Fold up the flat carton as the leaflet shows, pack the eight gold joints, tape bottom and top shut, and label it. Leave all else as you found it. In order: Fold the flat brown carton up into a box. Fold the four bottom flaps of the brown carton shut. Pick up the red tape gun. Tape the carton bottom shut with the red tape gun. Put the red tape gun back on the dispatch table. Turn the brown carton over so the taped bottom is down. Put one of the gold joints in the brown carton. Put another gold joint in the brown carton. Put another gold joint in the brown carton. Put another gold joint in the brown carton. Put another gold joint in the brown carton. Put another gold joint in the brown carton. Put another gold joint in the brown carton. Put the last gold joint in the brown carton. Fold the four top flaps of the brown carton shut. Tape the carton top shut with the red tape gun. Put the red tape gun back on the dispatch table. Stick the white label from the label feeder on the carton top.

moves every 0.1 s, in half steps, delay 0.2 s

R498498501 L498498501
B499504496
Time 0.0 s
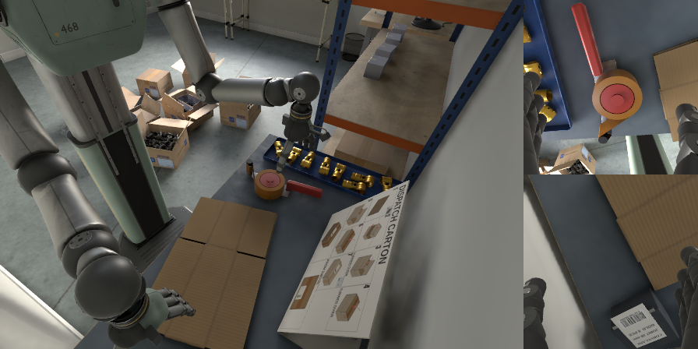C546 R453650285499600501562500578126t500425645i523574647m500574647r477574647e391607349 L530643412499600500439500421126t500576645i523426647m500426647r477426647e459614459

B496515486
B493530473
B491544461
B490552453
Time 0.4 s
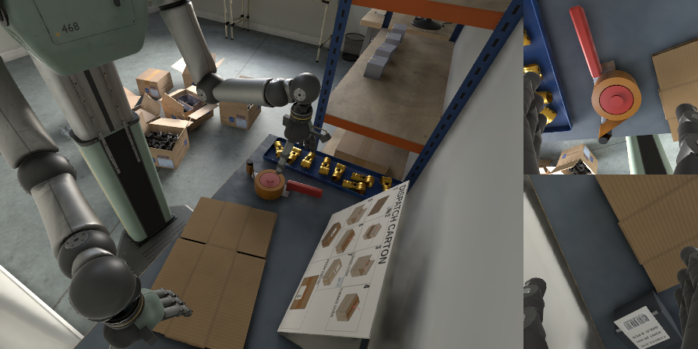C546 R447650288500600501567499575126t500425645i523574647m500574647r477574647e390607354 L531643410500600501434501425126t500576645i523426647m500426647r477426647e463614462

B489555451
B489555451
B491549455
B493538464
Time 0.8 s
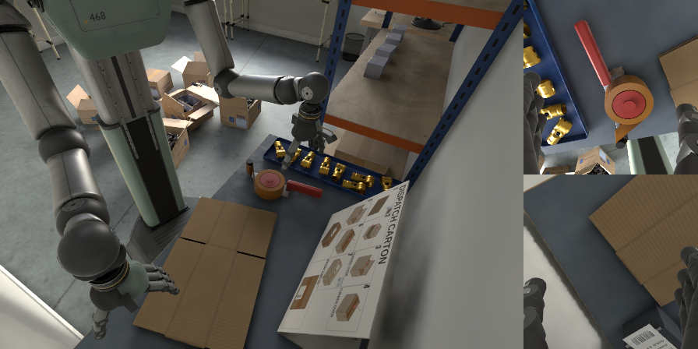C546 R437649303499600501577500564126t500425645i523574647m500574647r477574647e389607375 L538643411499600500424500435126t500576645i523426647m500426647r477426647e477614471

B495525476
B498510490
hold
hold
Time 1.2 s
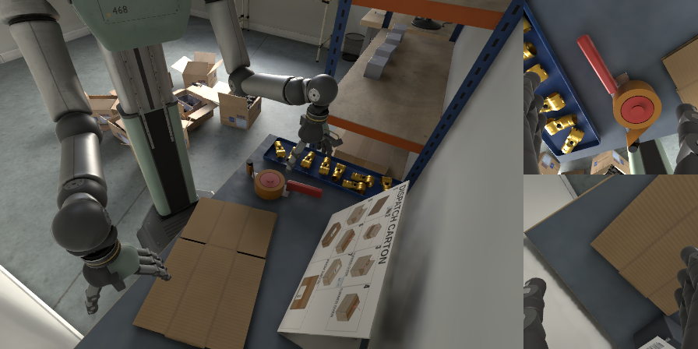C546 R433649308499600501581500559126t500425645i523574647m500574647r477574647e389607385 L541644410499600501420500440126t500576645i523426647m500426647r477426647e485614474

hold
hold
hold
hold
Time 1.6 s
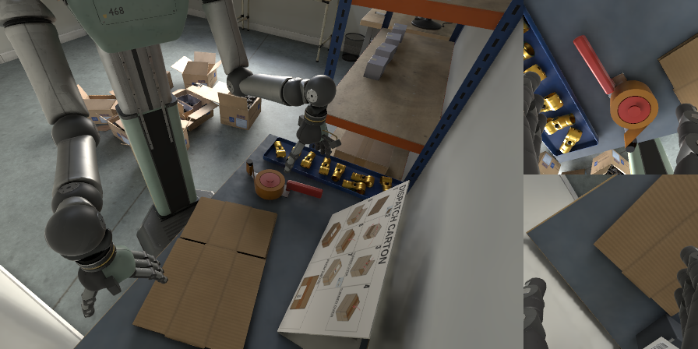C546 R432650307500600501581500559126t500425645i523574647m500574647r477574647e389607385 L540643408500600501420500440126t500576645i523426647m500426647r477426647e485614474

hold
hold
hold
hold
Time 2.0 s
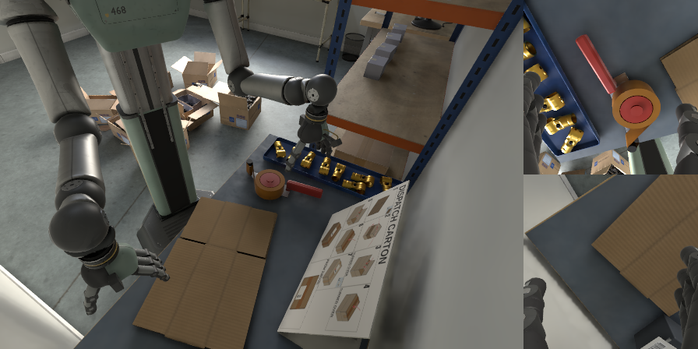C546 R433650308499600501581500559126t500425645i523574647m500574647r477574647e389607385 L540643409499600501420500440126t500576645i523426647m500426647r477426647e485614474

R499506503e502504496 L499506503e502506496
R499520503e502518496 L499520503e502520496
R499534503e502534496 L499536503e502534496
R498544501e501540497 L498546501e501540497
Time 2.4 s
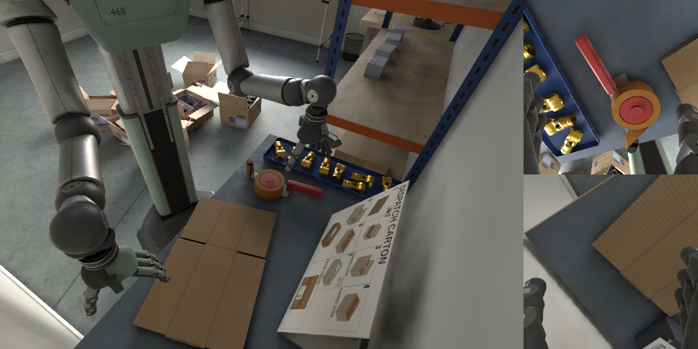C546 R433652308499600501581500559126t500425645i523574647m500574647r477574647e389609385 L540646409499600501420500440126t500576645i523426647m500426647r477426647e485616474

R498552501e502540499 L498552501e499542498
R498544501e502538499 L498542501e502540499
R499538503e502538496 L498538501e503538498
R499536503e502538496 L499536503e502538496
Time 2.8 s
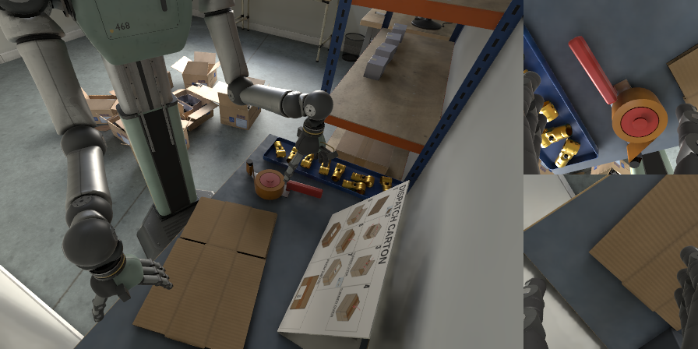C546 R433664308499600501581500559126t500425645i523574647m500574647r477574647e389618385 L540657409499600501420500440126t500576645i523426647m500426647r477426647e484626474

R498536501e502538496 L499538503e502538496
R498536501e502538496 L498538501e502540496
R498530501e502538496 L498530501e504538495
R498518501e503528493 L498516501e506530494
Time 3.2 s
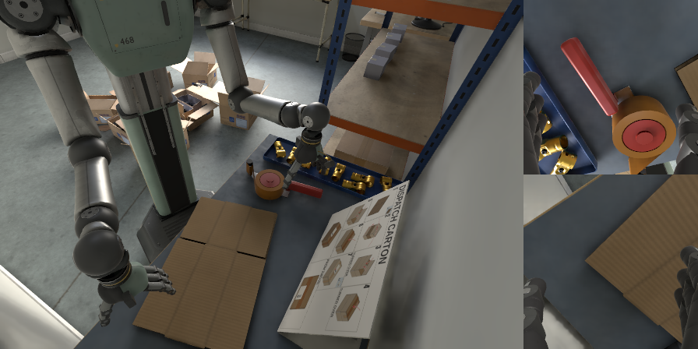C546 R433671308499600501581500559126t500425645i523574647m500574647r477574647e389627385 L540665409499600501420500440126t500576645i523426647m500426647r477426647e484635474

hold
R499498503
R499498503
hold
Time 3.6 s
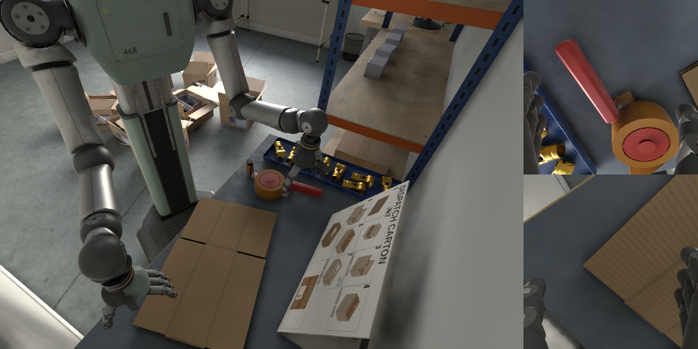C546 R433673308500600501581500559126t500425645i523574647m500574647r477574647e389631385 L540667409500600501420500440126t500576645i523426647m500426647r477426647e485638474

hold
R527472530473502496500 L483464475488518489500
R556444556448502491500 L465428451473538477500
R564432568440500489500 L457418449470544472500
R560436558442500488500 L461430456473542470500
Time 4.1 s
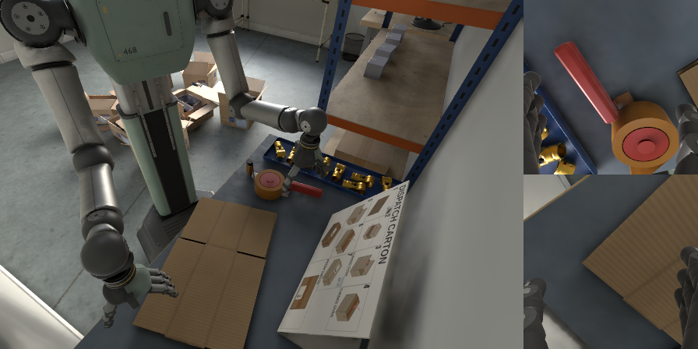C546 R439668313502598482581509558126t500425645i523574647m500574647r477574647e383636391 L537660403507599490412502452126t500576645i523426647m500426647r477426647e482639474

R555450543449500488500 L468446459477538472500
R548460528456500491500 L473460467479532476500
R543460522458500492500 L475466473482530476500
R535462517461500492500 L474470479485528477500
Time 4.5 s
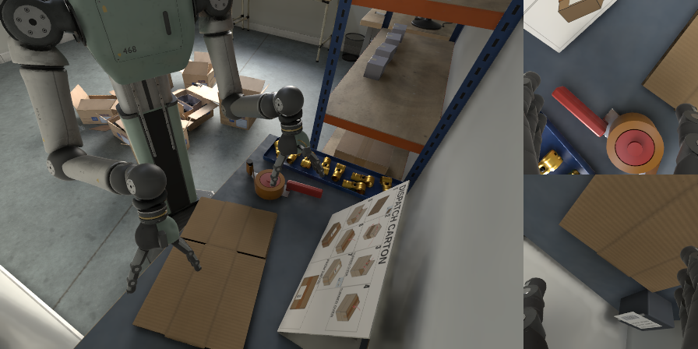C546 R450657321508585448583523551126t500425645i523574647m500574647r477574647e363632379 L531648395521594471404514475126t500576645i523426647m500426647r477426647e475641476

R532464512463500491500 L476474482485526477500
R532466508463502491500 L477478484486526476500
R534464497462502494500 L476480485488528474500
R536462486461500495500 L475482488487528473500
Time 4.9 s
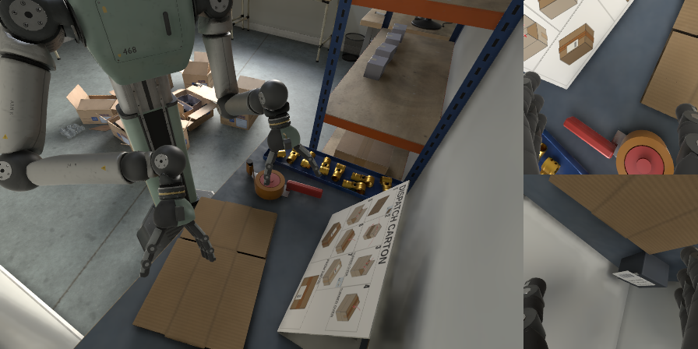C546 R459648324513562423585533541126t500425645i523574647m500574647r477574647e363610355 L525641388530583454405532495126t500576645i523426647m500426647r477426647e472643482

R533464478465492497500 L472486487487530470500
R524470467472472509500 L468490488487534463500
R514482460483458521500 L462494489490536459500
R502494460497456524500 L460502493493534461500e635458588
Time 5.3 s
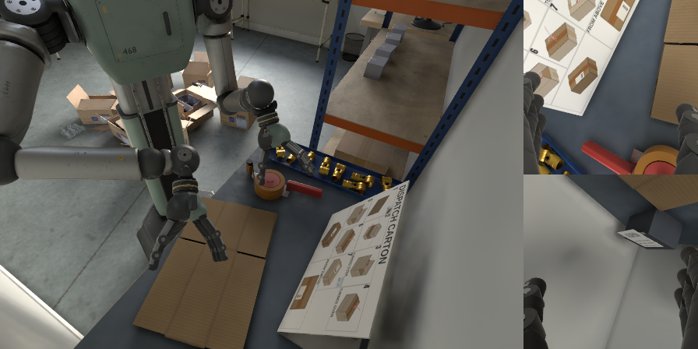C546 R467639319521539410581544538126t500425645i523574647m500574647r477574647e374587343 L519638384537570439417554513126t500576645i523426647m500426647r477426647e476643494

R498504461505458523500 L462508497496530464500e641438565
R493514464513458520500e430488499 L460516500498530465500e616438534
R488522464522458519500e430494503 L457524504502530460500e580452509
R482532466531458518500e440488504 L453534512507530457500
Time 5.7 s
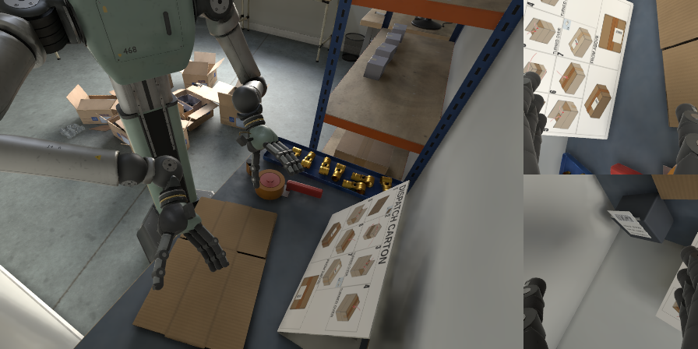C546 R468640311539544419560555559126t500425645i523574647m500574647r477574647e362579341 L512639383539559429438573527126t500576645i523426647m500426647r477426647e506631509

R478540471536458515500e453482502 L447546518515530457500
R476548478544464512500 L442556521525532457500
R477554487552480509500 L437560525531532460500
R478558493559492509500 L436562526537530466500
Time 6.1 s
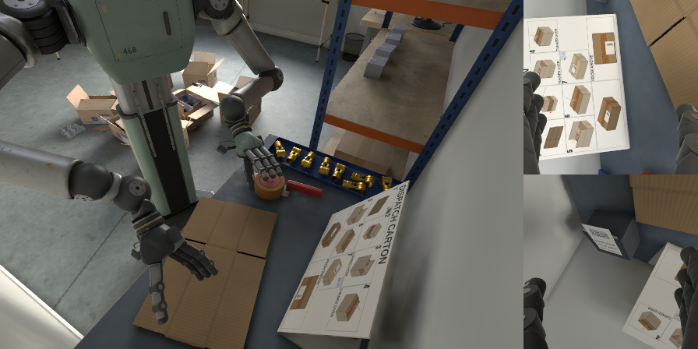C546 R464650304554568452528539587126t500425645i523574647m500574647r477574647e351576341 L500649386538554425477584549126t500576645i523426647m500426647r477426647e511628506

R478566500562496510500 L433566523544530473500
R479562504554498510500 L438556519542528480500
R485546510539500508500 L456536513531520489500
R491530511525500505500 L469520508523512495500e497500452
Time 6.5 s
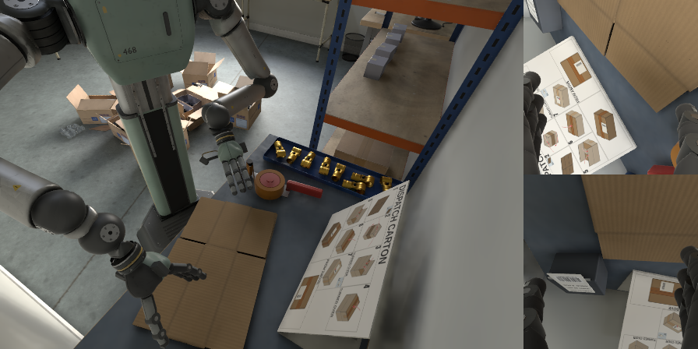C546 R459665303550586487523501597126t500425645i523574647m500574647r477574647e358578341 L486663391535567435507567573126t500576645i523426647m500426647r477426647e504633498

R491526511519498504500 L474514508517510496500e506492448
R489526509519498504500 L472514504517512496500e510490446
R491528508521500503500 L468514502518512498500e541464425
R493520504517500503500 L482510505515508497500e558448428
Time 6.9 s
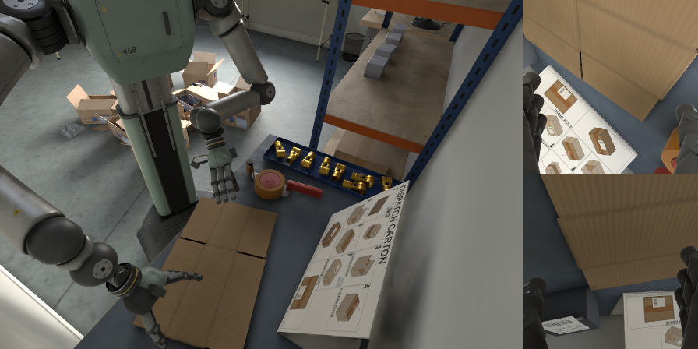C546 R457671305547588502523486596126t500425645i523574647m500574647r477574647e364580341 L480668392532574441516557581126t500576645i523426647m500426647r477426647e505632487

R498510504 Le536466464
hold
L496496508
hold
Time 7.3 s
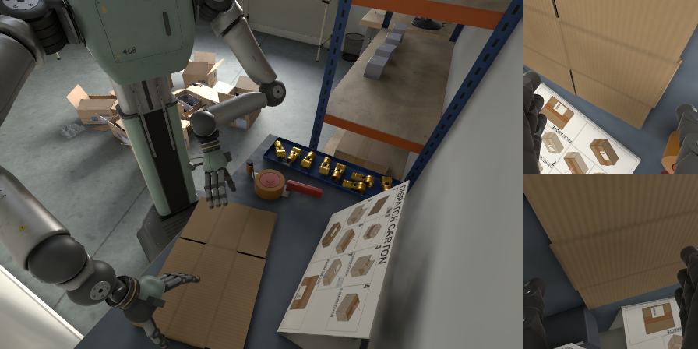C546 R456675306546588510523477595126t500425645i523574647m500574647r477574647e368581341 L477670392530579446521550584126t500576645i523426647m500426647r477426647e513625477

hold
hold
hold
R501496504 L497494507
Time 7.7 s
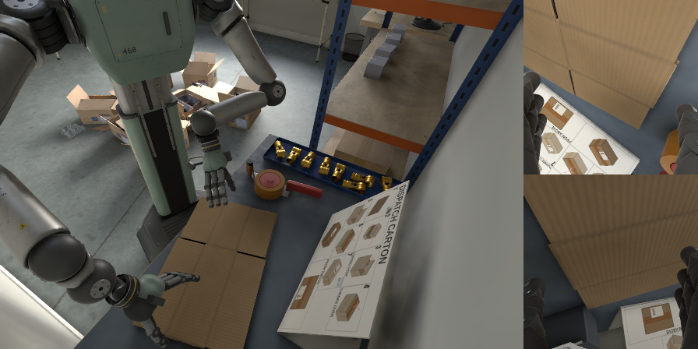C546 R456675306546588510523477595126t500425645i523574647m500574647r477574647e368581341 L477670392530579446521550584126t500576645i523426647m500426647r477426647e512625478

hold
hold
hold
R502512503 L495510496
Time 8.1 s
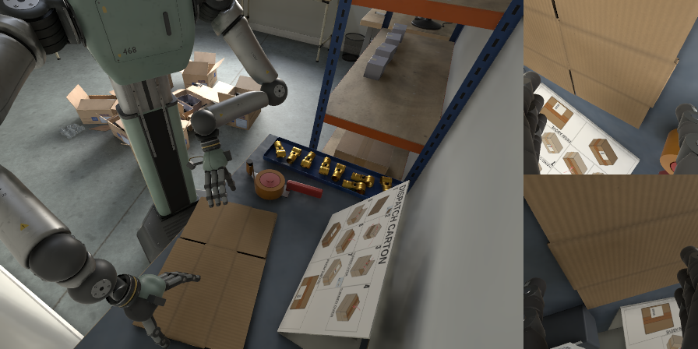C546 R456675306546588510523477595126t500425645i523574647m500574647r477574647e368581341 L477670392530579446521550584126t500576645i523426647m500426647r477426647e514624476

R504528507502500499500 L496526491
R506532508 L499534491
R503532505502500499500 L501534494
R503534505 L500536500
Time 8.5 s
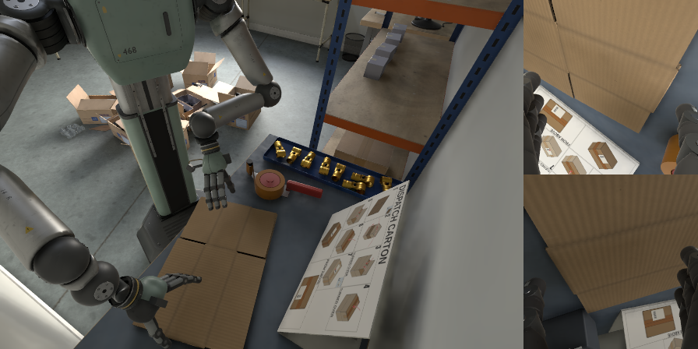C546 R456679306546588511523476594126t500425645i523574647m500574647r477574647e370583342 L477674391530579447520549585126t500576645i523426647m500426647r477426647e503633488

R499528503 L499528503
R499512503 L499512503
hold
R498508501
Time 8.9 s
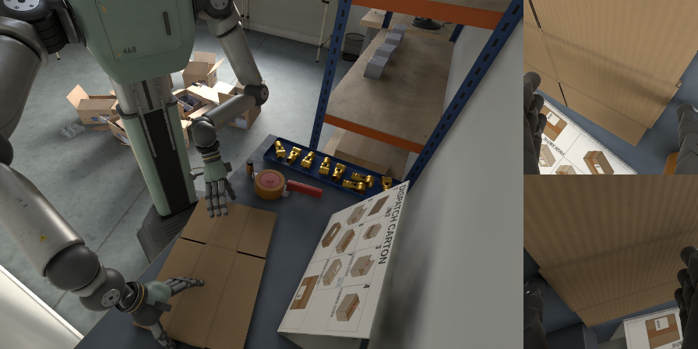C546 R457684307547588511523477595126t500424645i523574647m500574647r477574647e373586343 L477679390530579447521549585126t500575645i523426647m500426647r477426647e497636494

hold
R499502506 L498504497496500501500
R499496513507500500500 L496498491
R501490516511500498500 L494494487t500501500
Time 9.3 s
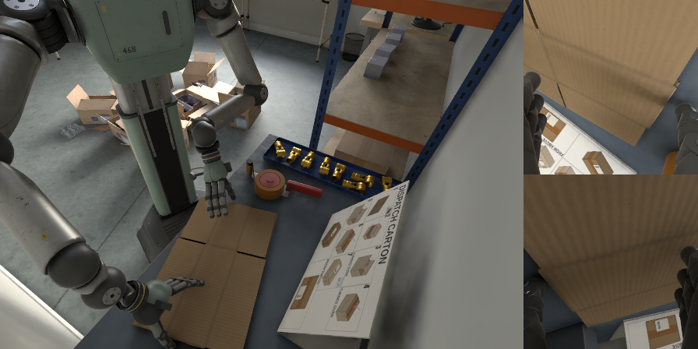C546 R457684307546588510523478595126t500424645i523574647m500574647r477574647e372586343 L477680390530580448520548585126t500575645i523426647m500426647r477426647e497637493

R501488516511500498500t500502501 L492494488
R500488514511500498500t500503501 L493494493t500499501
R501488512511500498500 L495496496
R504492509508500497500 L497496495t500497501
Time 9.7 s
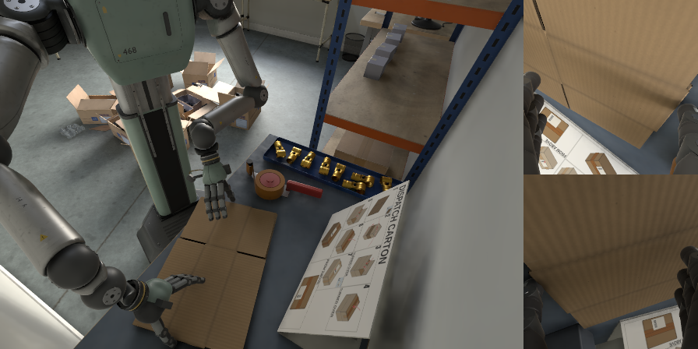C546 R457683309547587515523472593126t500423644i523574647m500574647r477574647e372586343 L476679387530579447520549585126t500578644i523426647m500426647r477426647e497637491

R503496508t500504502
Rt500506503 Lt500495502
Rt500507503 Lt500494502
Lt500493502
